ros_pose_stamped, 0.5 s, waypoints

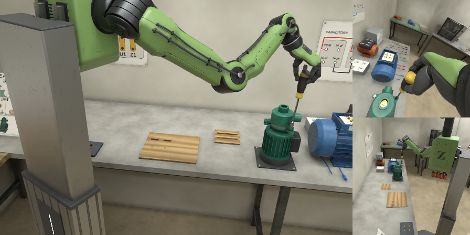R 607 -506 385, 20 5 -98, 23 -97 0, 25, tips 15 24 124, 24 65 125, 7 61 125, -10 41 57. Base. Camera -530 -760 767, 72 52 -46, 60 -80 2
pose: {position: {x: 0.6067, y: -0.5064, z: 0.3853}, orientation: {x: -0.988, y: -0.116, z: -0.103, w: 0.012}}
gripper: {position: 0.0246}
thumb: {thumb_x: 0.0145, thumb_y: 0.0236, thumb_z: 0.1243}
index: {index_x: 0.0236, index_y: 0.0653, index_z: 0.1255}
middle: {middle_x: 0.0066, middle_y: 0.0611, middle_z: 0.1254}
ring: {ring_x: -0.0099, ring_y: 0.0415, ring_z: 0.0572}
base: {forward: 0.0000, left: 0.0000, turn_left: 0.000}

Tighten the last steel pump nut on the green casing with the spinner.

pose: {position: {x: 0.6052, y: -0.4962, z: 0.3862}, orientation: {x: -0.987, y: -0.122, z: -0.103, w: 0.013}}
gripper: {position: 0.0098}
thumb: {thumb_x: 0.0159, thumb_y: 0.0362, thumb_z: 0.1215}
index: {index_x: 0.0226, index_y: 0.0586, index_z: 0.1237}
middle: {middle_x: 0.0063, middle_y: 0.0552, middle_z: 0.1233}
ring: {ring_x: -0.0099, ring_y: 0.0421, ring_z: 0.0559}
